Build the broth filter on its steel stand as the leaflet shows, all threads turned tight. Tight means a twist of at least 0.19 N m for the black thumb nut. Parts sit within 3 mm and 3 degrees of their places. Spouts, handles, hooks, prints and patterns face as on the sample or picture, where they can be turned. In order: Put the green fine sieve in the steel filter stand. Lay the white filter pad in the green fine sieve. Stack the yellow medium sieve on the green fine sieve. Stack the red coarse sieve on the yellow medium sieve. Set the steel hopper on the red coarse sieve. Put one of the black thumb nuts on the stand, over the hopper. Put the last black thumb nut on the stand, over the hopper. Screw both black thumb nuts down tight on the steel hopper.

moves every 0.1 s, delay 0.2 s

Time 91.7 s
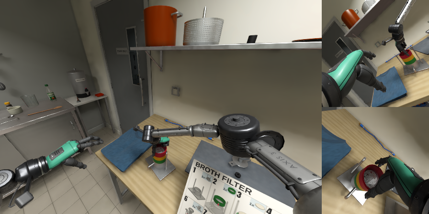C528 R500627368501600501558499581096t515488623i524605624m506605626r490540566l479540559e557548311 L425599332541575553454567441096t515512623i524395624m506394625r490460566l479461560e417607220

R543478500499508500500
R553493501499510500500
R557501501500511500500e537497492
R557503501500511500500e537496489
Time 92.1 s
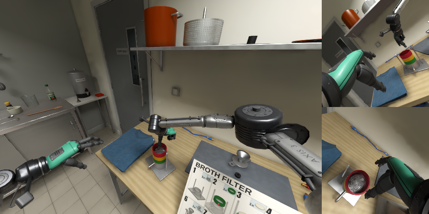C528 R514616368501600500565499576096t515488623i524605624m506605626r490540566l479540559e571543310 L425600332541574553454567441096t515512623i524395624m506394625r490460566l479461560e417607220

R556503501499511500500e534498488
R556502500499511500500e533498486
R556504500500510499500e531500485
R556503501500510499500e529499484
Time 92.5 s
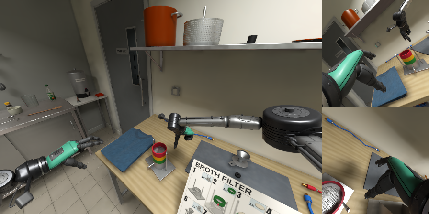C528 R538617368500600500577500564096t515488623i524605624m506605626r490540566l479540559e587542304 L425600332541575553454567441096t515512623i524395624m506394625r490460566l479461560e417607220

R556503501500511500500e525500485
R556502501500511500500e525501483
R556502500500511500500e522500484
R556503500500511500500e520500484
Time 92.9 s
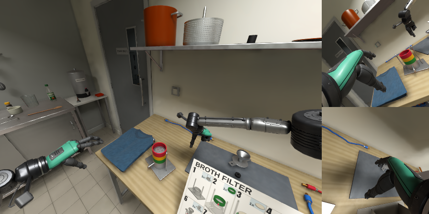C528 R563618368500600500586500551096t515488623i524605624m506605626r490540566l479540559e599541297 L425599332541575553454567441096t515512623i524395624m506394625r490460566l479461560e417607220

R556502501500511500500e518500484
R556503501500511500500e515502486
R556503500500511499500e512501488
R556503500500510499500e510501490
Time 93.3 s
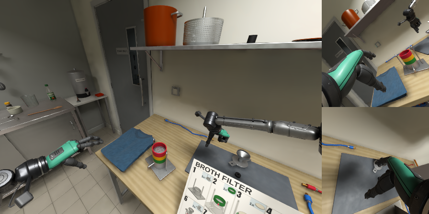C528 R587619368500600500593500536096t515488623i524605624m506605626r490540566l479540559e606542290 L425599332541575553454567441096t515512623i524395624m506394625r490460566l479461560e417607220

R556502501500510500500
R556504500500511500500
R556504500500511500500
R554508501500511500500
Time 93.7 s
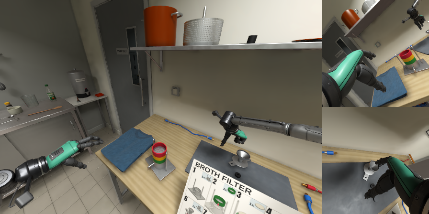C528 R611621369500600499598500521096t515488623i524605624m506605626r490540566l479540559e610543286 L425600332541575553454567441096t515512623i524395624m506394625r490460566l479461560e417607220

R543520501500509499500
R529531500501505499500
R515530500501502500500e491513509
R504523500e492509508
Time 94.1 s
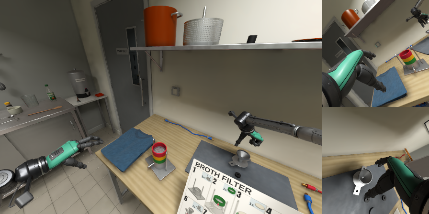C528 R632627369500600499600500506096t515488623i524605624m506605626r490540566l479540559e608548288 L425599332541575553454567441096t515512623i524395624m506394625r490460566l479461560e417607220

R499512500500500499500
R499505500
R500501500
hold
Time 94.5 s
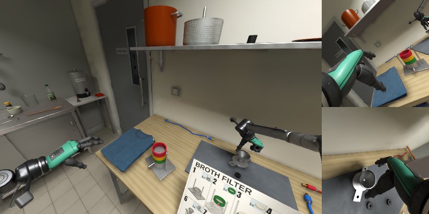C528 R635636368500600499600500505096t515488623i524605624m506605626r490540566l479540559e606550290 L425599332541575553454567441096t515512623i524395624m506394625r490460566l479461560e417607220

hold
hold
hold
hold
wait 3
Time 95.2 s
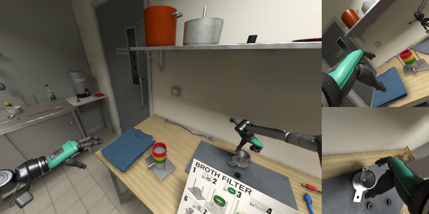C528 R635636368500600500600500505096t515488623i524605624m506605626r490540566l479540559e606550290 L425599332541575553454567441096t515512623i524395624m506394625r490460566l479461560e417607220

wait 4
R499508500t500508501i500493501m500498499
R499516500t500509501i500491501m500496499
R499518499501500501500m500495500
R500516500m500494500
R500514500
